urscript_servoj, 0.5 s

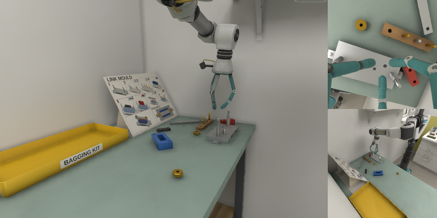R joints 98 49 97 116 -80 -70 6, -106 -627 125, -6 -17 -98, -99 -10 8, 28, tips 0 -20 200, 17 10 200, -18 11 200. Torso joints 443. Base. Camera 626 -147 309, -64 -73 -22, -75 66 -4
servoj([1.7146, 0.8519, 1.6914, 2.0232, -1.3910, -1.2275, 0.1114])
rq_move(214)
set_thumb([0.000, -0.020, 0.200])
set_index([0.017, 0.010, 0.200])
set_middle([-0.018, 0.011, 0.200])
set_torso([0.443])
set_base([0.000, 0.000, 0.0000])

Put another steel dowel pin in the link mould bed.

servoj([1.7026, 1.0355, 1.8012, 1.8157, -1.2288, -1.0349, 0.3432])
set_index([0.018, 0.010, 0.200])
set_base([0.000, 0.000, 0.0001])
